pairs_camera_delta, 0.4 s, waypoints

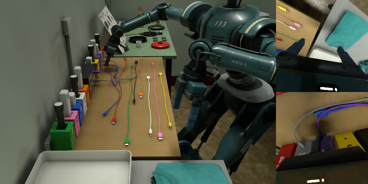R -188 -170 1745, -34 85 41, -1 43 -90, 10. L 140 69 908, -19 90 38, 22 42 -88, 110. Base. Camera 638, -2 -90 -43

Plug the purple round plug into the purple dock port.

R: position x=-13 y=+0 z=+1 grip=-10 | L: position x=+0 y=+0 z=+0 | base forward=+0 left=+0 turn_left=+0.0
